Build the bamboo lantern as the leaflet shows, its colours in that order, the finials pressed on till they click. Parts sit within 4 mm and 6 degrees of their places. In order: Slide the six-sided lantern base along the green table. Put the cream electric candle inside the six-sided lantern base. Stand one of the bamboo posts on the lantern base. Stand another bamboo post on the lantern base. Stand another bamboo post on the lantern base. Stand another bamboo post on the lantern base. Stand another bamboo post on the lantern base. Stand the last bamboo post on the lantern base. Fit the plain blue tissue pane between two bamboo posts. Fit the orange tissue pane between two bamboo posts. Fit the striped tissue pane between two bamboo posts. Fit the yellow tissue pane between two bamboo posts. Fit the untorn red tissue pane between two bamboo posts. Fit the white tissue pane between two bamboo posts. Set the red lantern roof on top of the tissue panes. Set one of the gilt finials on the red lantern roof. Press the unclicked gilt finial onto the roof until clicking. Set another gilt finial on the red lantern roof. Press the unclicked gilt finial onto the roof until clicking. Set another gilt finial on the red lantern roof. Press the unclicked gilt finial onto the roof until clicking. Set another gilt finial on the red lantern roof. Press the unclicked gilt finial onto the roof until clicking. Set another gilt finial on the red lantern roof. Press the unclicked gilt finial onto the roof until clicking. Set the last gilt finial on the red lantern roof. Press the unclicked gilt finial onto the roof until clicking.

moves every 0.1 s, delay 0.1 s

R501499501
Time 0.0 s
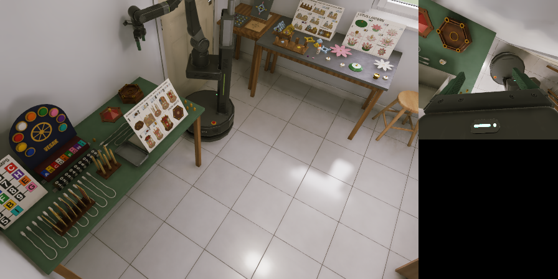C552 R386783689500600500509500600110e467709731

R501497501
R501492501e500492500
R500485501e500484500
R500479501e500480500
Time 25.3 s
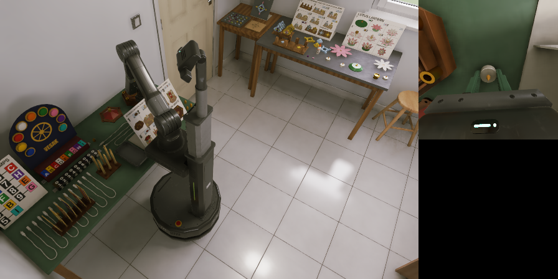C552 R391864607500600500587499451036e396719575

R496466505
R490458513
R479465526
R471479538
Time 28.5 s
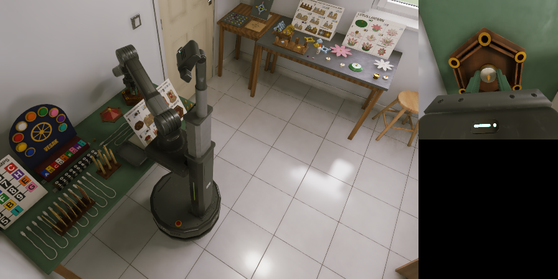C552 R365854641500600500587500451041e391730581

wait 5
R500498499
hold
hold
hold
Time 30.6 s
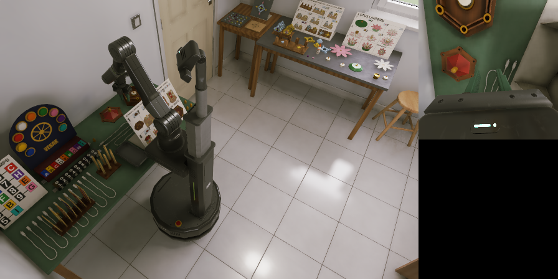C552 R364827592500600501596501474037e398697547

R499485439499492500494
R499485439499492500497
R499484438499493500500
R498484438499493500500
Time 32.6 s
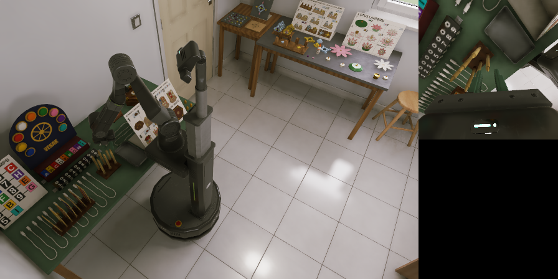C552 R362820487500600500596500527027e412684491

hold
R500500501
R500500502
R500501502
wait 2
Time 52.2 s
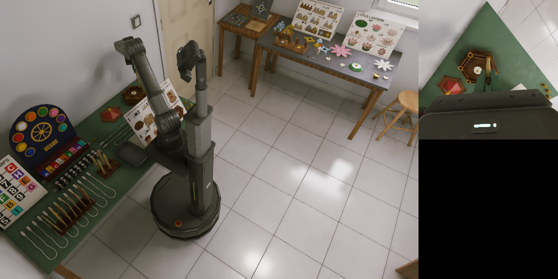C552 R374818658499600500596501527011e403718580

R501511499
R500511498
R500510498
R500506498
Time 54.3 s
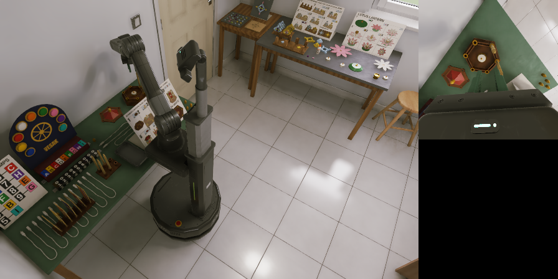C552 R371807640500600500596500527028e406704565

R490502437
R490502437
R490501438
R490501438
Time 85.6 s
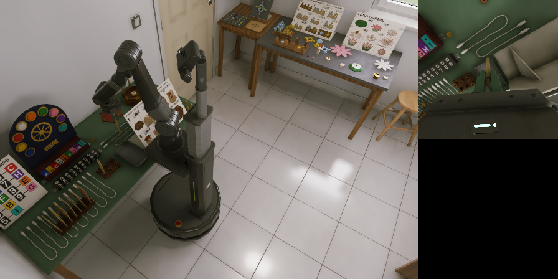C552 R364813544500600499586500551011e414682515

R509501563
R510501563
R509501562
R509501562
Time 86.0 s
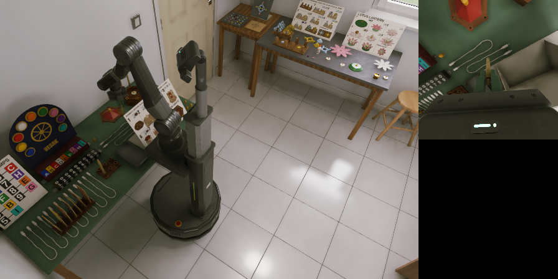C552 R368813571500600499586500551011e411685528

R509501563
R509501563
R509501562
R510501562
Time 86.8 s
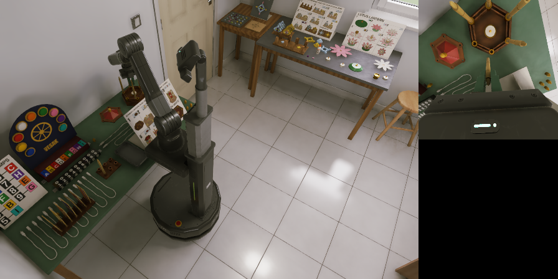C552 R375815623500600499586500551011e407699558

R502509510
hold
hold
hold
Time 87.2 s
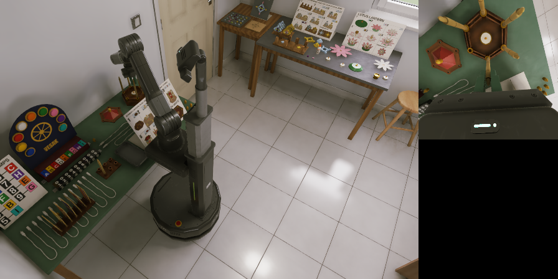C552 R375818626500600500586500551011e406701560

hold
hold
R500499498
R500499497
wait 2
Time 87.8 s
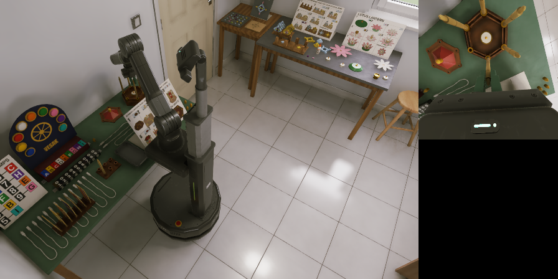C552 R375818625500600500586500551011e406701560

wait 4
R500504499
R500509500
R500511500
R500511499
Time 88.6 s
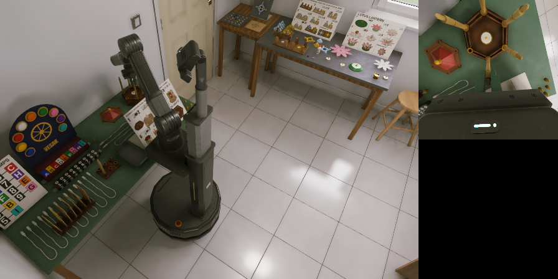C552 R375820625500600500586500551011e405702561

R500511498
R501510499
R501506499
hold
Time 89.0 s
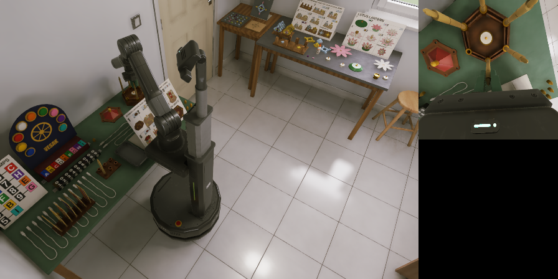C552 R375825625500600500586500551011e403704563

hold
R500500499500500500513
hold
hold
hold
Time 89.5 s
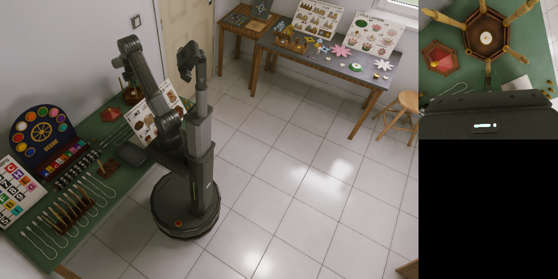C552 R375825625500600500586500551021e403704563

hold
hold
hold
hold
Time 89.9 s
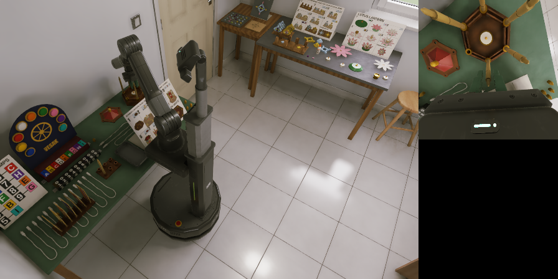C552 R375826625500600500586500551024e403704563

hold
hold
R500492499
R500483499
R501474498
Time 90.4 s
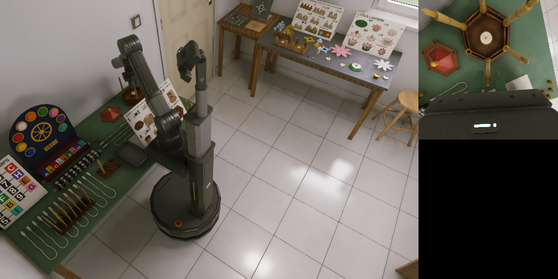C552 R375824626500600500586500551024e404704563

R501468497500500500503
R498466487
R496469473
R493482457
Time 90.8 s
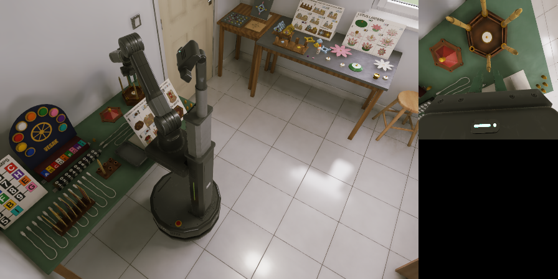C552 R374811623500600500586500551024e408697556

R491495445
R490502439500500500500
R490502438
R490502439
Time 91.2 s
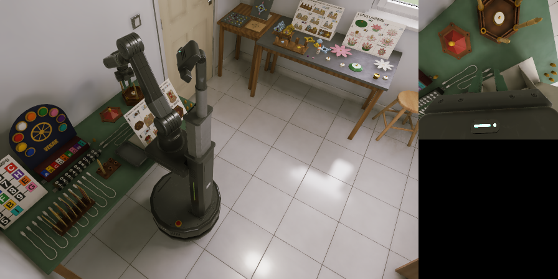C552 R371807601500600500586500551027e410689542

R490502439
R490502439
R491502439
R491502439
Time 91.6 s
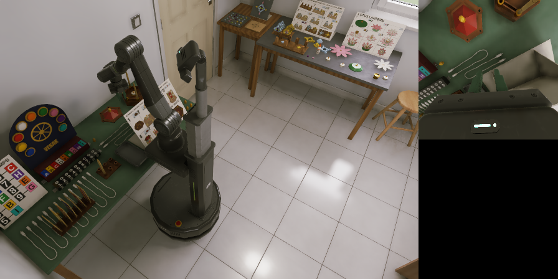C552 R366809574500600501586499551027e413685527

R490502439
R490502439
R490502440
R490502440
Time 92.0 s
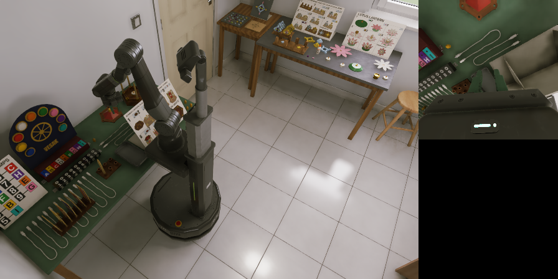C552 R362810547500600501586499551027e415682515

R489502439
R489502439
R489502439
R489502440
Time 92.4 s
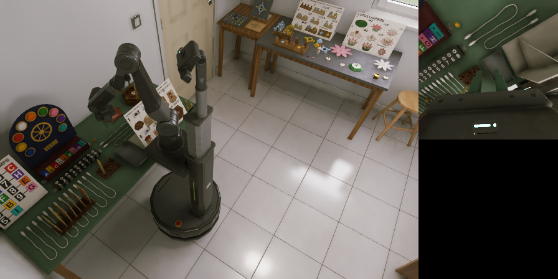C552 R357811516500600501586499551027e415682503

R489503440
R489503439
R489502439
R490505442
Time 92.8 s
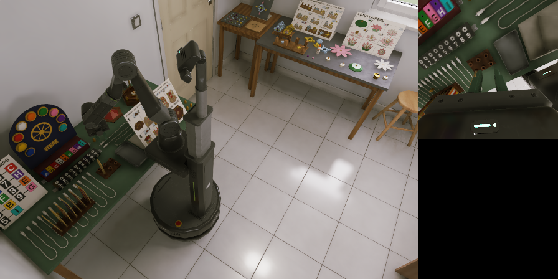C552 R353812493500600501586499551027e413683495

R491509448
R493516465
R496521483
R498515495
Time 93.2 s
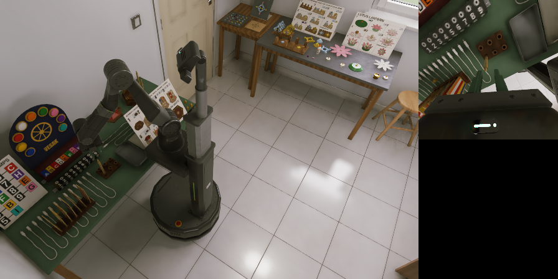C552 R349816471500600501586499551027e408687484

hold
hold
hold
hold
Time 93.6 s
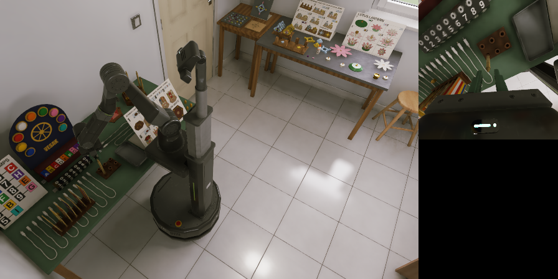C552 R349820469500600500586500551027e405689482

hold
R501500501
R501500502
hold
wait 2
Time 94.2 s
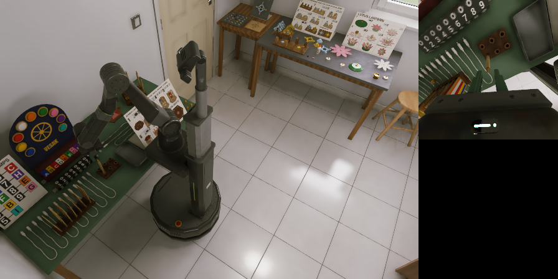C552 R349821470500600500586500551027e405689482

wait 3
R501511501
R500523501
R500528501
R500525501
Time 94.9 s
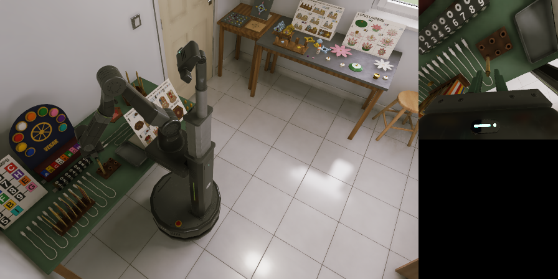C552 R349827470500600500586500551027e401691480

R500515501
hold
hold
R501499501500500500473
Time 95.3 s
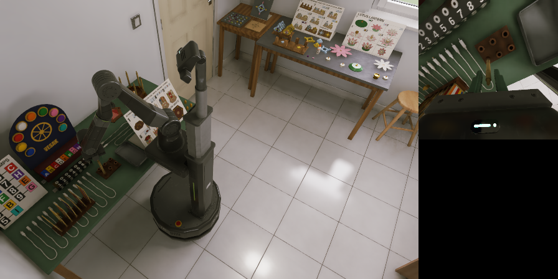C552 R349833470500600500586500551027e396695478

hold
hold
hold
hold
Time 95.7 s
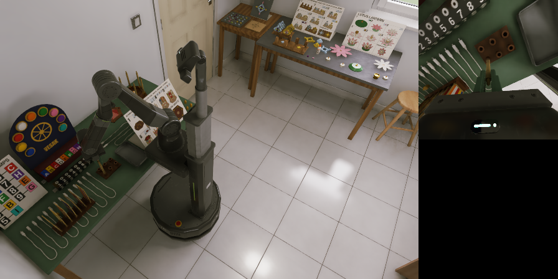C552 R349833470500600500586500551011e396695478

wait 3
R501485500
R501471503
R502471515
R502480531
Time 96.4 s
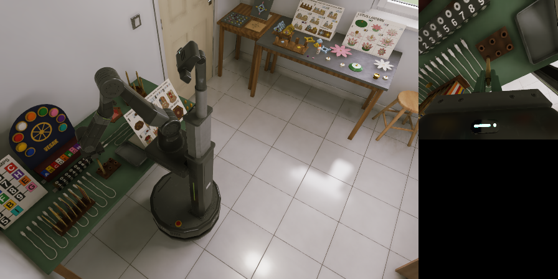C552 R349827470500600500586500551011e400691480

R502488548
R504494560
R504496564
R504496565
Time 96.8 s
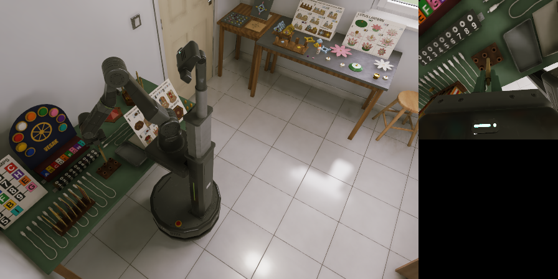C552 R350821490500600500586500551011e404687492

R504497565
R505497566
R505497566
R504496565
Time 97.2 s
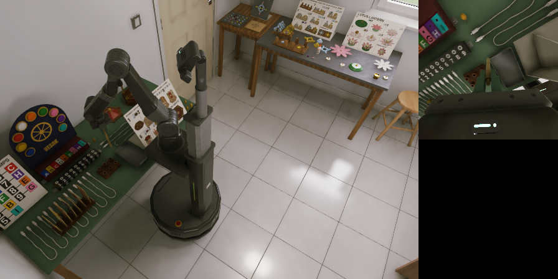C552 R351819522500600499586500551011e404686508

R503496565
R504497565
R504497565
R504496565
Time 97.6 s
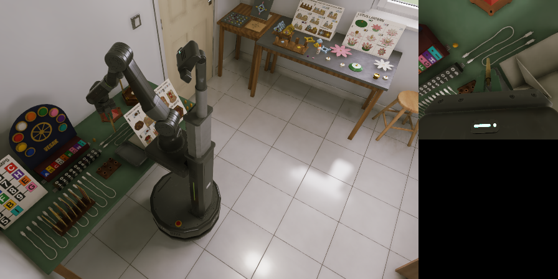C552 R353818551500600499586500551011e403688522

R504496566
R504497565
R503497565
R503497565
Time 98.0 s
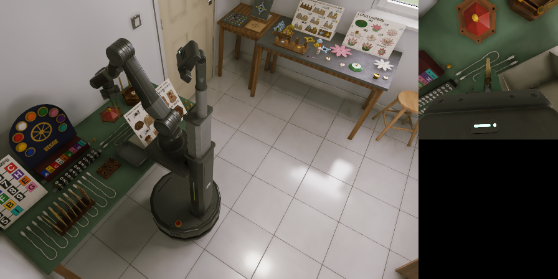C552 R354816576500600499586500551011e401691532

R504497565
R504496564
R504496563
R503498559
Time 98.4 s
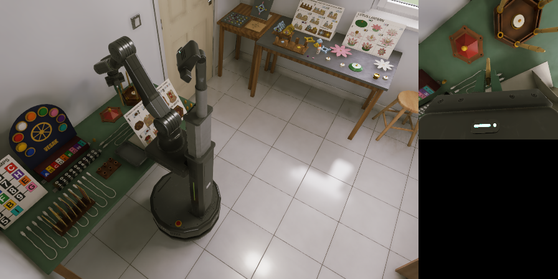C552 R355815605500600499586500551011e399698548

R503505544
R502511526
R501508511
hold
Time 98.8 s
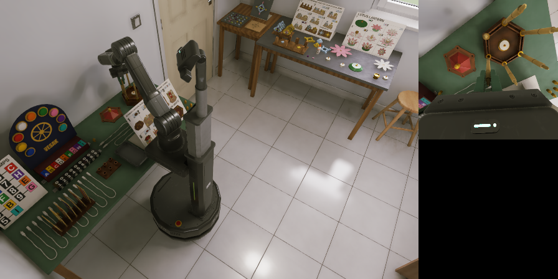C552 R356818626500600500586500551011e396706561

hold
hold
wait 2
R500499498
R500499497
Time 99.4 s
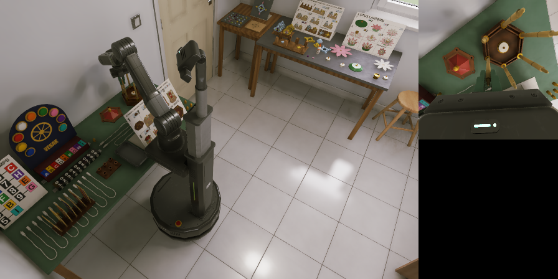C552 R356818626500600500586500551011e396706560

hold
hold
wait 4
R501504499
R501509499
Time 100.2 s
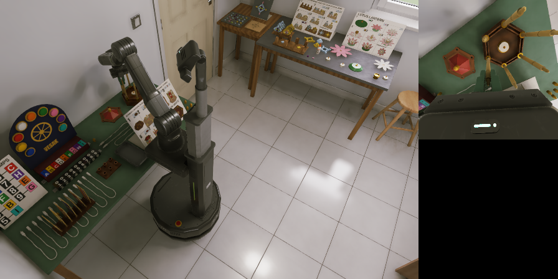C552 R356818625500600500586500551011e396706560

R500511499
R500511499
R501511499
R501510499
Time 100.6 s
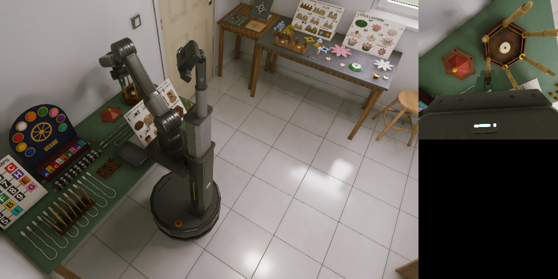C552 R356823625500600500586500551011e394709562

R501506499
hold
hold
R500499499500500500513
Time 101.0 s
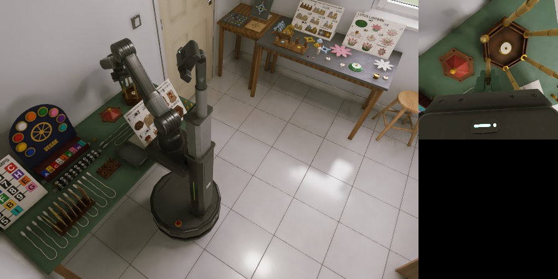C552 R356825625500600500586500551011e394709563

hold
hold
hold
hold
hold
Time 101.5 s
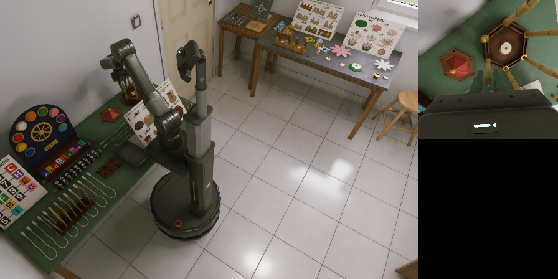C552 R356825625500600500586500551024e394709563

hold
hold
hold
R501492499
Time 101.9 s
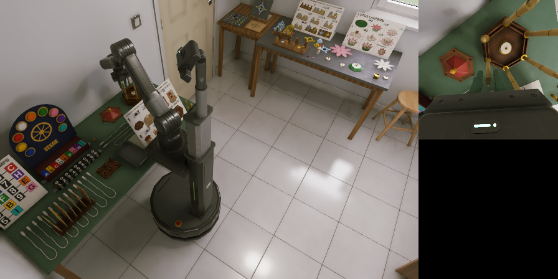C552 R356825625500600500586500551024e394709563

R501484499
R500474499
R500468497
R498466486500498500500
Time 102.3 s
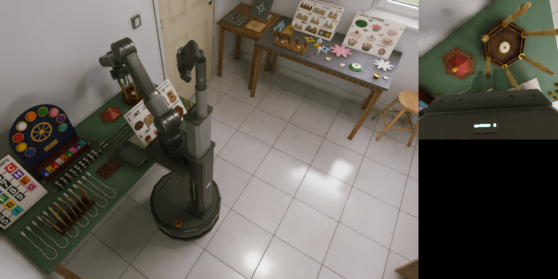C552 R356817625500600500586500551024e397705559

R496470472500497500500
R493482455500497500500
R491496442500497500500
R490502436500496500500
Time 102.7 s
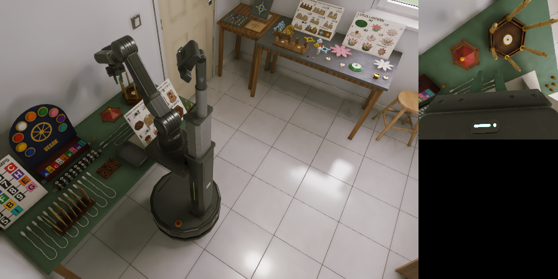C552 R354807613500600500584500554024e400698550

R490503436500496500500
R490503437500497500500
R490502437499497500500
R490502436499496500500
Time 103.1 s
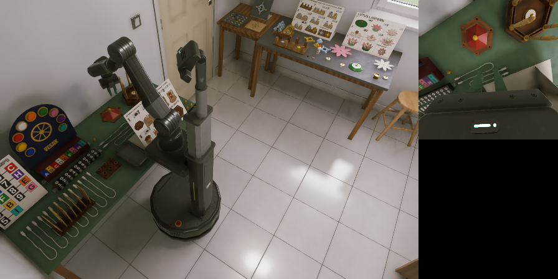C552 R349809582500600501581499559024e402690531

R490503436499496500500
R490503437499497500500
R490502437500497501500
R490502437500496501500
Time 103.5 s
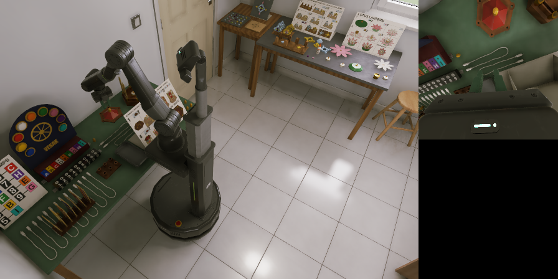C552 R345810557500600500578499563024e402688521

R490502437499496500500
R490503437499497500500
R489503437499497500500
R490502437499496500500
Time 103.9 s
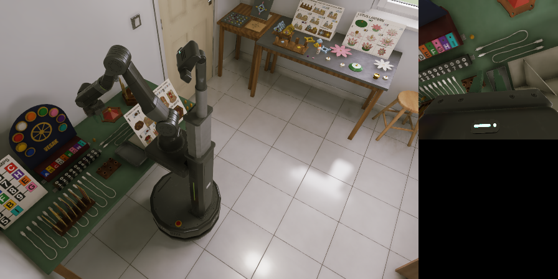C552 R340811525500600501574499567024e402687506

R490502437499496500500
R489503437499496500500
R489503437499497500500
R489503437499497500500
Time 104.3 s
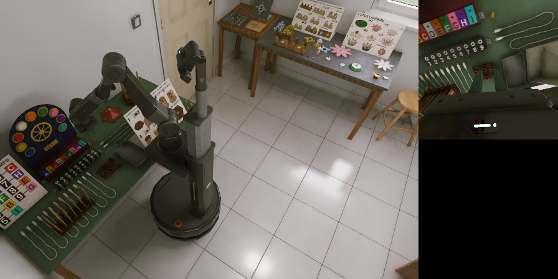C552 R336813501500600501570499571024e401688497

R489502437499496501500
R489502438499496501500
R489502438499497500500
R489503437499497500500
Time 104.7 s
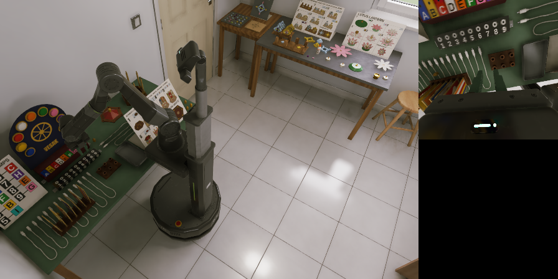C552 R331814469500600501566499575024e397693481

R489503437499496500500
R489503437499496500500
R489502437499497500500
R489502438499497500500
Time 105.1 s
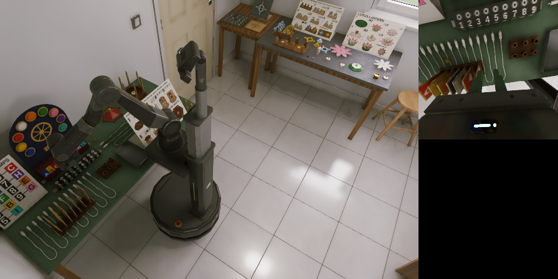C552 R326816440500600501562499579024e393701466

R490503438499496501500
R490505440499496501500
R491508445500497500500
R494517464500497500500
